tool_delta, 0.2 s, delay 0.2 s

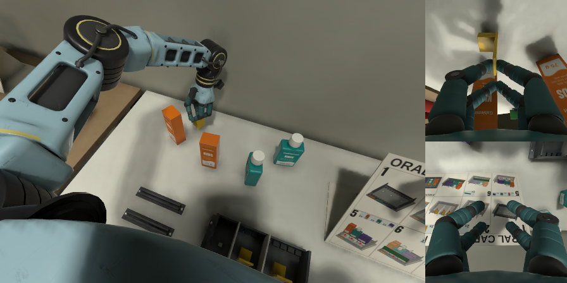R 416 327 74, 0 100 0, -93 0 37, 30, tips 19 -23 131, 19 23 131, -19 23 131, -19 -23 131. L -59 545 456, -25 94 -22, 65 0 -76, 0, tips 18 5 130, 19 -9 130, -19 -5 129, -19 5 129. Base. Head 22 57. Camera 1483, 0 84 54, 100 0 0

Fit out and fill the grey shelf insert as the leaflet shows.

R500500500500500500499t500500500i500500500m500500500r500500500 L479566430507500521500t500475483i500540468m500536469r500464469 B500500500
